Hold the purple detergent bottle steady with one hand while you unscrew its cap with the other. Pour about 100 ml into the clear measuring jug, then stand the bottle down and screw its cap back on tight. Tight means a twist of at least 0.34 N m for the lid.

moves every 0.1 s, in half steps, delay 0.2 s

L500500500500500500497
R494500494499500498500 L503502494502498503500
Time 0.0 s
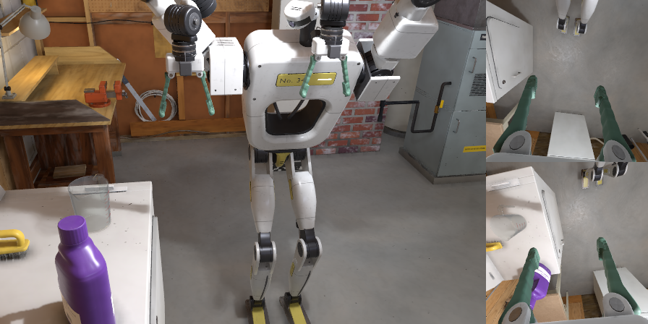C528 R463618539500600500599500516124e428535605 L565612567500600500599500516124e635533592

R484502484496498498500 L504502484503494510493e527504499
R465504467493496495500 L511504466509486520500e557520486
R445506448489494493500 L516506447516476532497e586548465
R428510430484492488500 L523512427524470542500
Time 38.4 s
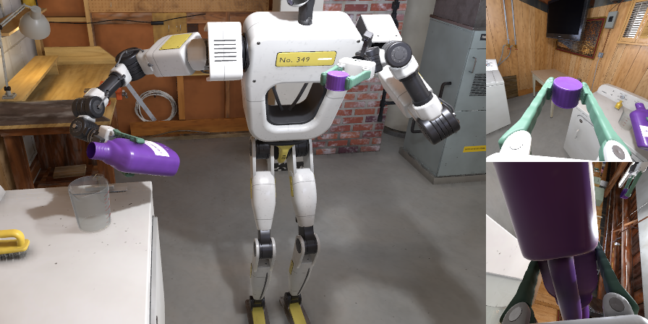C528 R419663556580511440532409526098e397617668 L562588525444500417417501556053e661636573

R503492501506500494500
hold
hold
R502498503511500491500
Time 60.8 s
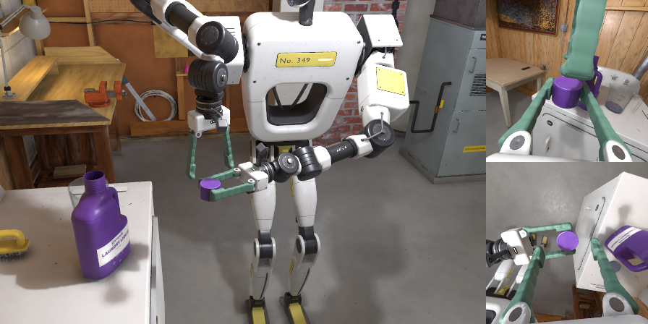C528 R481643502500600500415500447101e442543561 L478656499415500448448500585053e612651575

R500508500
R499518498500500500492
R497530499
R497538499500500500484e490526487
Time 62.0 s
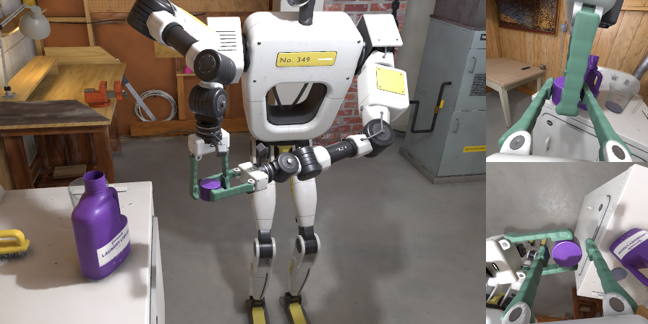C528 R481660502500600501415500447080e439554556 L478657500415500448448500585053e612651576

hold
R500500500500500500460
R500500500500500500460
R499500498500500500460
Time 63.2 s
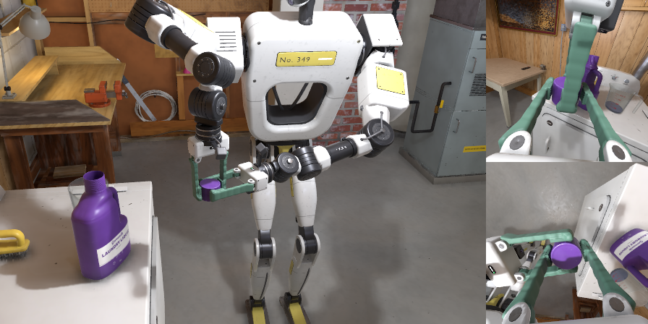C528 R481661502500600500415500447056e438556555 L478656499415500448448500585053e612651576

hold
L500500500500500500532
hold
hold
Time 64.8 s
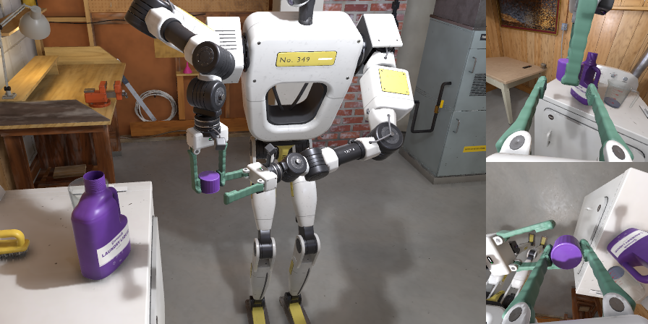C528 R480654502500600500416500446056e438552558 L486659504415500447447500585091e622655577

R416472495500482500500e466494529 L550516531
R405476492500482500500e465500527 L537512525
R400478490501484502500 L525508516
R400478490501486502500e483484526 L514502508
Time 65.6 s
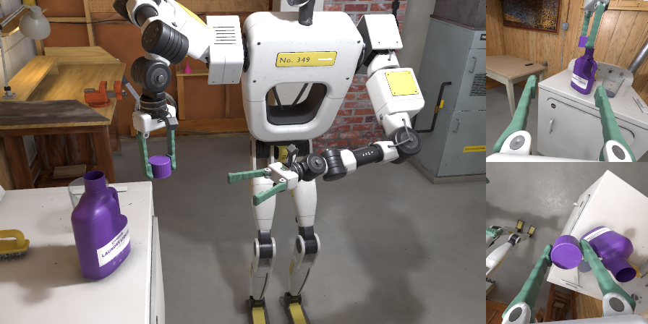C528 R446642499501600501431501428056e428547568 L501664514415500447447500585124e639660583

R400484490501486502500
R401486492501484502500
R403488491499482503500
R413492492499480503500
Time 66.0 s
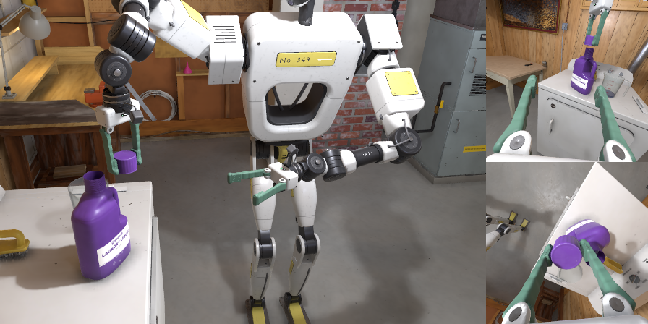C528 R424638497500600501438501421056e427546570 L501664514415500447447500585124e639661583

R430494494499482503500
R451496495499486503500
R476500498500490500500
R490500499
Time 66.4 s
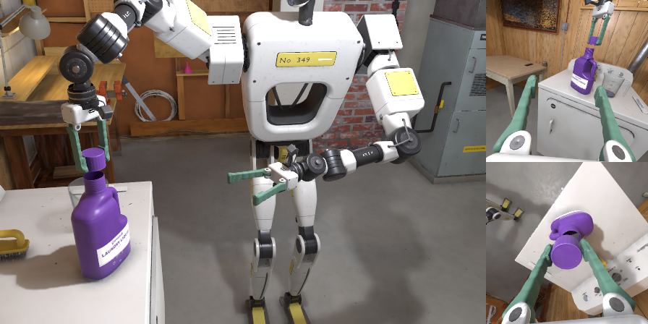C528 R406636496500600501449500414056e429547567 L501664514415500447447500585124e639661583

hold
hold
hold
R504504500498500501500
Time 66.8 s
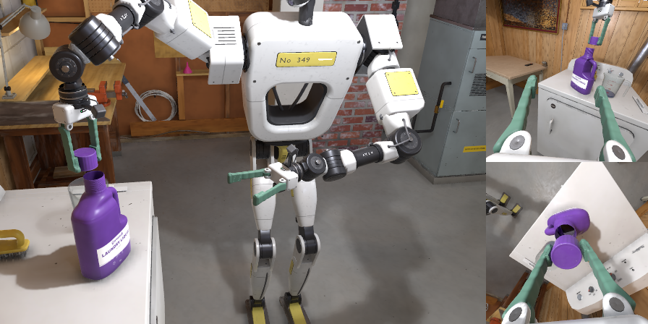C528 R402636495500600500453500412056e430548566 L501664514415500447447500585124e639661583

R508508498495500503500e480502514
R513514495493500504500
R515514494493500504500
R518516495492500502500
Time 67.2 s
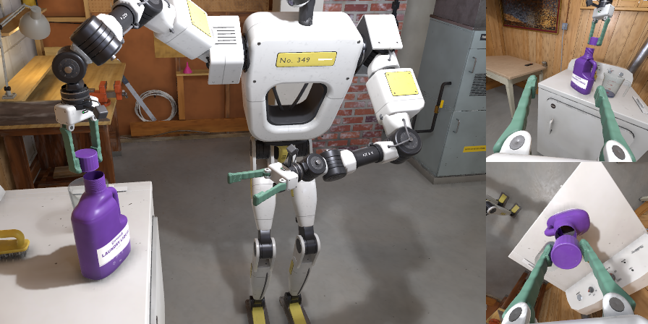C528 R403637495499600499453499411056e428548567 L501664514415500447447500585124e639661583

R517514493492500502500
R510510494494500501500
R504508495
hold
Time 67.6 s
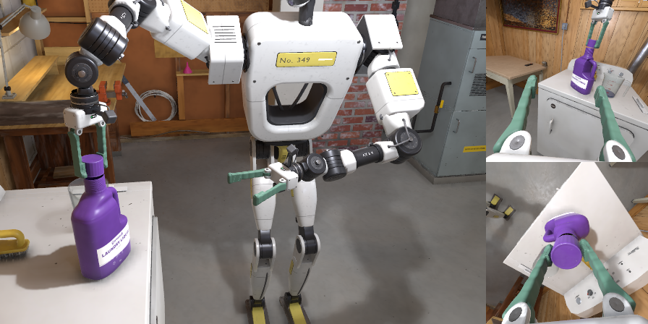C528 R407640494496600494454493412056e424549571 L501664514415500447447500585124e639661583

R498504497
R498504497
R498504497503500501500
R496504498508500498500
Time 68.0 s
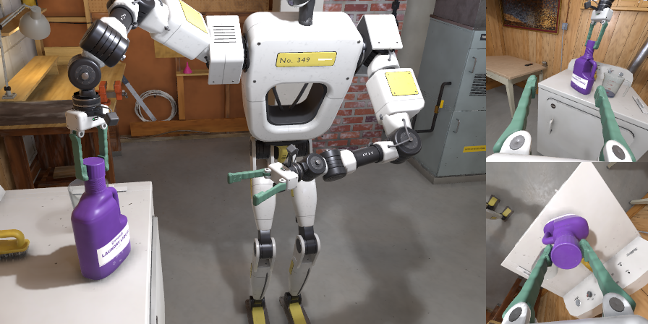C528 R407641493496600492454491412056e423549572 L501664514415500447447500585124e639661583

R497506499509500495500
R499506498509500495500
R497504499508500498500
hold
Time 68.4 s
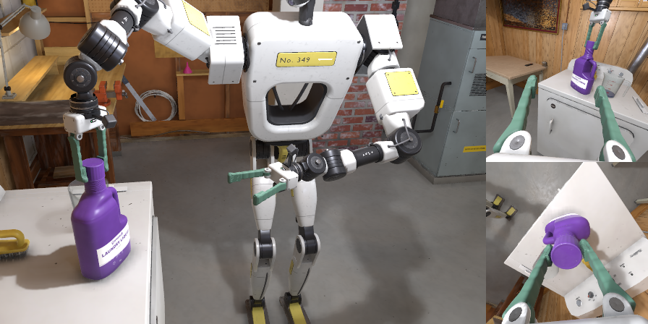C528 R407642493498600497453496412056e426550567 L501664514415500447447500585124e639661583

hold
hold
hold
R499508498
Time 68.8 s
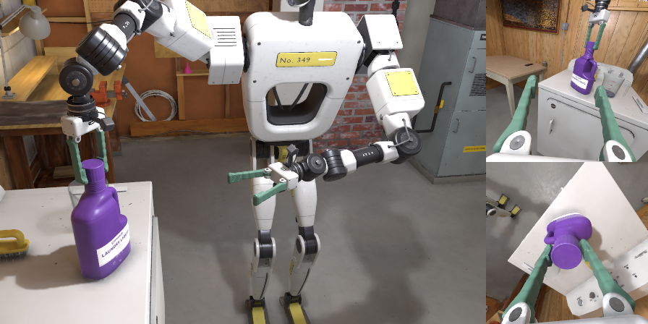C528 R407642493500600500453500412056e429551564 L501664514415500447447500585124e639661583

R500518500
R498530501
R498534501
R498528501
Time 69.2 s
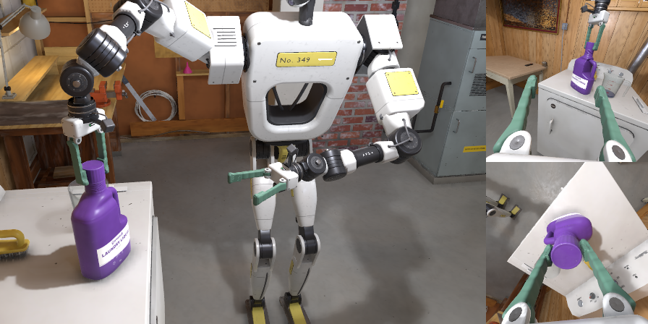C528 R407644493499600500453500412056e429552564 L501664514415500447447500585124e639661583

R499518498499502498500
R500508500500514500500
R500506500498530501500
R497506499498556501500
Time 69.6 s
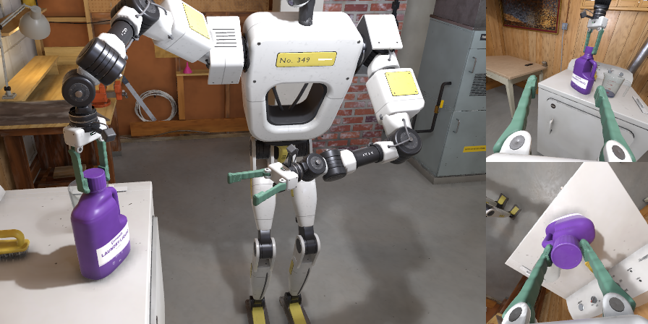C528 R407649493501600501453501412056e427554564 L501664514415500447447500585124e639661583

R497506499498580501500e484522500
R499506498499594503500
R497506499499598503500
R497506499499600503500
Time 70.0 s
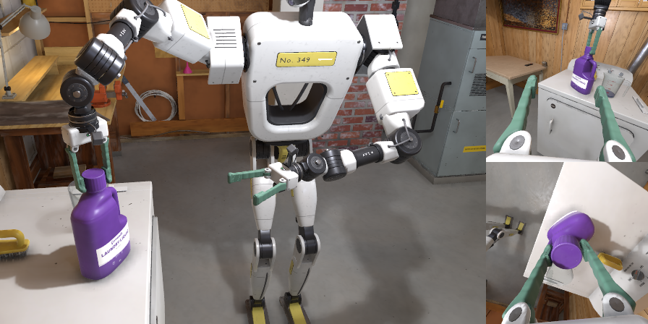C528 R407649493501600501423501436056e426557563 L501664514415500447447500585124e639661583

R496506498499602503500
R496506498499602503500
R496506498501602502500e493522495
R495506499501602502500
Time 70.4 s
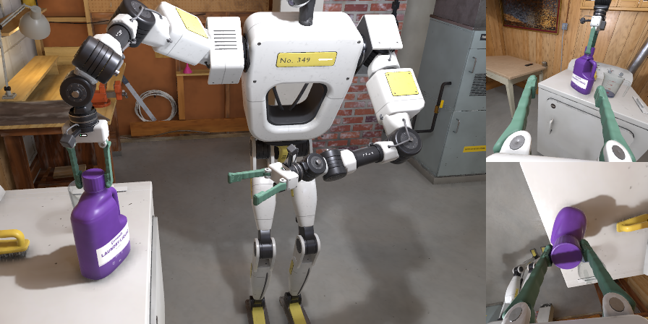C528 R407649493501600500400501503056e424560563 L501664514415500447447500585124e639661583

R495506499501602502500
R495508499501600502500
R496512500501598502500
R496514500501596502500
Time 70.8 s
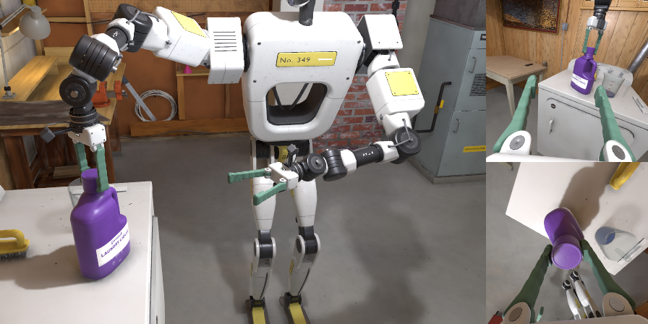C528 R407650493501600500428501570056e422564563 L501664514415500447447500585124e639661583

R495516499503596501500
R493518499502598499500
R494520501502598499500
R494524501502598499500
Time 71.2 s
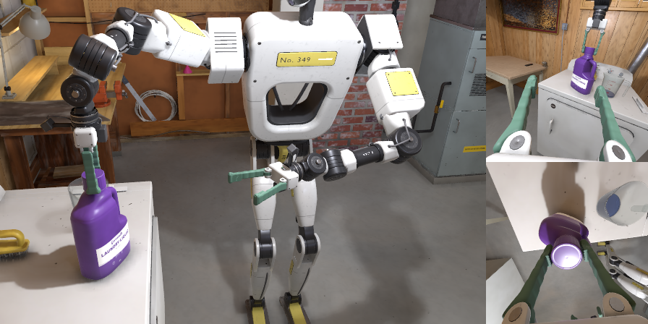C528 R408650493500600499491501600056e421566563 L502664514415500447447500585124e639660583

R492526502502596499500
R492528502502598499500
R493530504502600499500
R493532504502592499500e494504506
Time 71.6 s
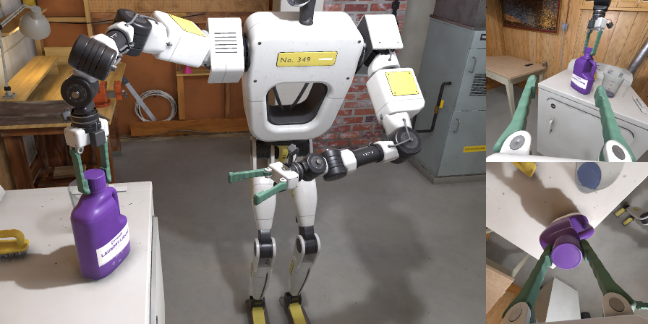C528 R408650492500600499558501581056e421567562 L502664514415500447447500585124e639661583

R493532504502580499500e497494506
R493532504502566499500e501490506
R494532506503554498500e498496504
R496532505503546498500e498496504
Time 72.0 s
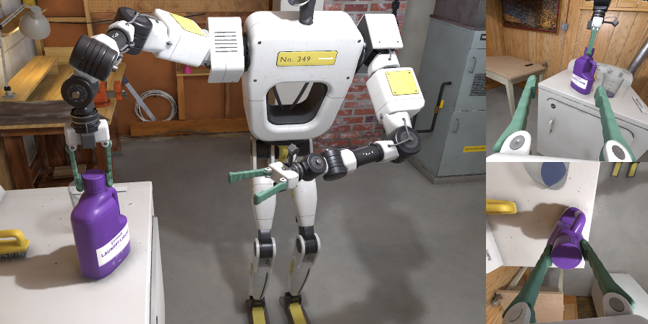C528 R407650492499600499596501529056e422565563 L502664514415500447447500585124e639660583

R496532505503544498500e498496504
R496532505503540498500e497502502
R496532505503538498500e495502503
R496532505502534496500e493504504
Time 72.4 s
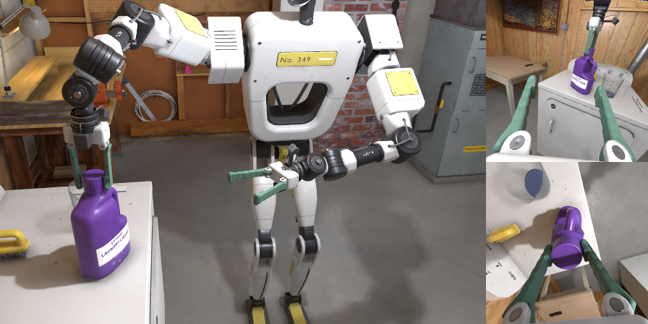C528 R407650492499600499600501493056e423562563 L502664514415500447447500585124e639661583

R496532505502530496500e493504504
R496532505501528497500e493504504
R498532504501528497500e490510503
R498532504502528496500e488516502
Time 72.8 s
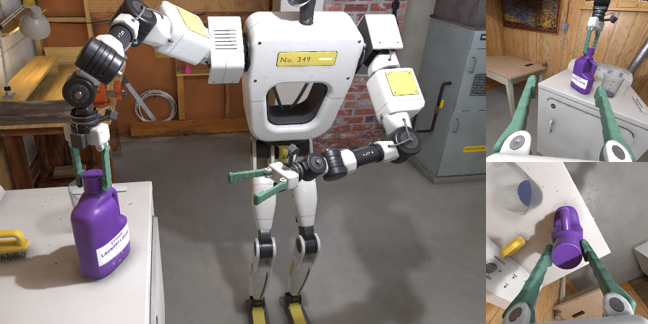C528 R407650492499600499596501471056e424560563 L502664514415500447447500585124e639661583

R498532504502528496500e490510503
R498532504501530497500e492508502
R498532504501530497500
R498532504501528497500
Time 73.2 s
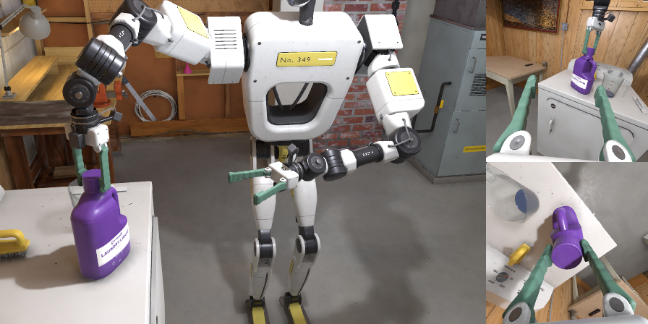C528 R407650492498600499589501455056e425559563 L502664514415500447447500585124e639661583

R497532502501526497500
R496532500501522497500
R494532501501516497500
R494532501501510497500
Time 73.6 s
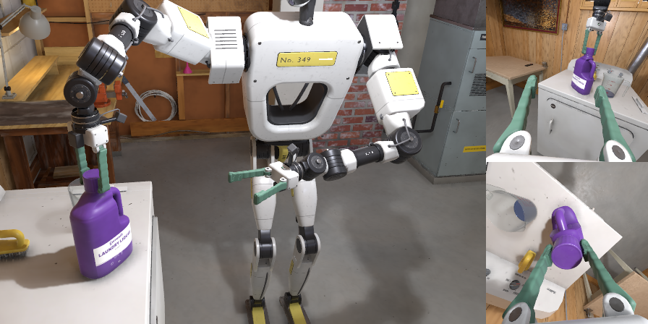C528 R407650493498600500580501440056e425559563 L502664514415500447447501585124e639661583

hold
R494532501501508497500
hold
hold
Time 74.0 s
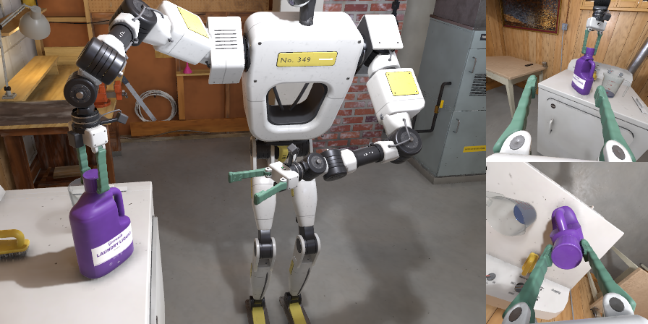C528 R407650493498600500577501436056e424560563 L502664514415500447447500585124e639661583

R494518501
R494506501501506497529
R496502500
hold
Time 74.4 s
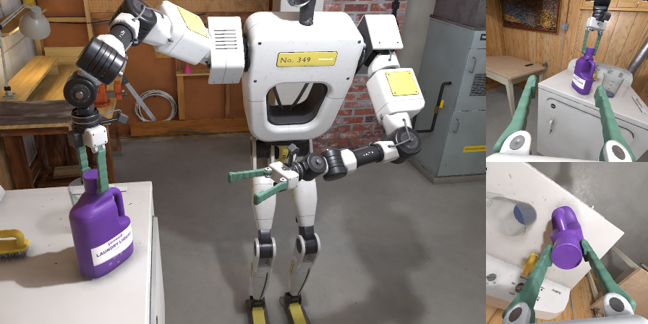C528 R407650493499600500576501435056e424560563 L502664514415500447447500585124e639661583

hold
hold
hold
R500500500
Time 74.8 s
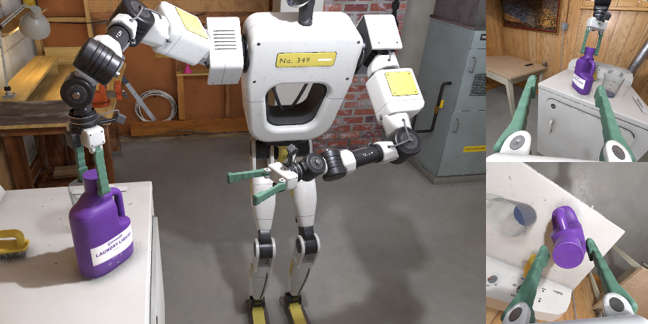C528 R407650493500600500575500434085e424560564 L501664514415500447447501585124e639661582

R500494500
R500484500500500500507
R501470502e515478498
R503456505500500500521e514466508
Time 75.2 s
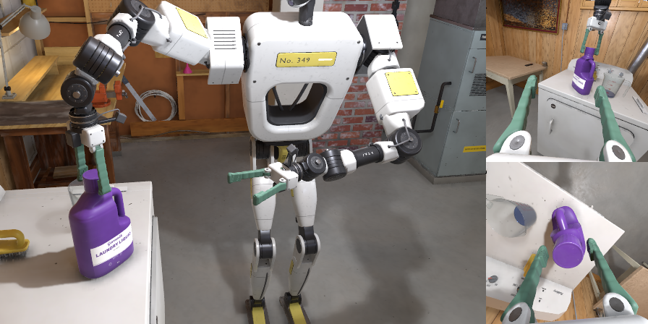C528 R407649493500600500575500434085e424559564 L501664514415500447447501585124e639661582

R510444513495500503500e495454532
R515442526491500505525e476448560
R519446542486500508500e451460583
R524452551483500510500e437476596
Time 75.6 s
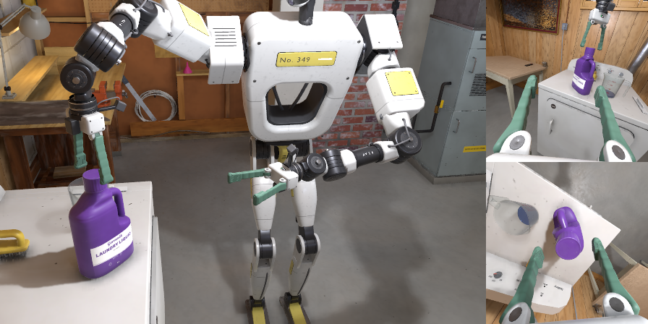C528 R408640494499600498575500433108e425552567 L501664514415500447447500585124e639660583

R529456550481500511500e446478595
R528462546483500510500e466472586
R523474536488500507500e484476564
R516484523493500504500e493482541
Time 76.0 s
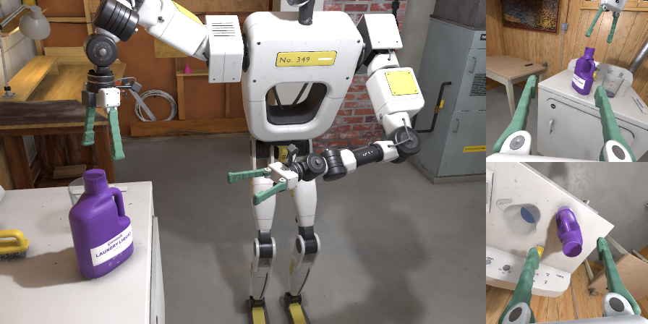C528 R412629504491599485575497434124e414545587 L501664514415500447447501585124e639660583

R507494512e497490520
R502498503500500500500e499496507 L499500498
R500504500
hold
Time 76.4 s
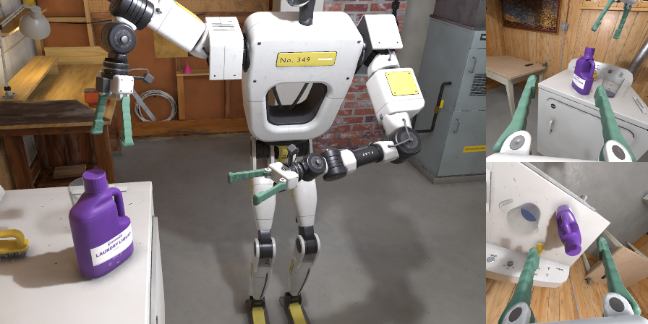C528 R416625509487597478575495434124e411541597 L501664514415500447447501585124e639660583

hold
hold
hold
hold
